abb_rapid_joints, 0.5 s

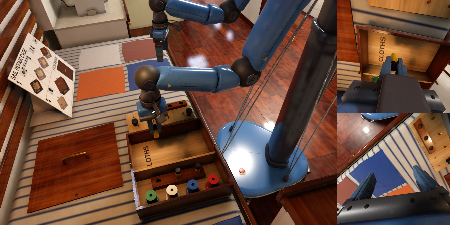R joints -26 26 86 0 -112 26, 532 3 936, 0 0 -100, 0 100 0, 94. L joints 25 13 92 0 -106 -90, 474 400 866, 0 -1 -100, -90 -43 0, 17. Torso joints 721. Base. Camera 271 922 1484, 19 -69 -70, -98 -21 -7
T_ROB_R: MoveAbsJ [-25.9,26.2,85.7,0.0,-111.9,25.9], vmax, fine, tool0;
T_ROB_R: g_MoveTo 94.0;
T_ROB_L: MoveAbsJ [25.3,13.3,92.2,0.4,-105.6,-89.9], vmax, fine, tool0;
T_ROB_L: g_MoveTo 17.0;
Set_torso [720.9];
Set_base [0.0,0.0,0.0];

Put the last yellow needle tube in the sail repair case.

T_ROB_L: MoveAbsJ [37.8,18.4,84.3,0.1,-102.7,-102.5], vmax, fine, tool0;
T_ROB_L: g_MoveTo 13.3;
Set_base [0.1,0.0,0.0];
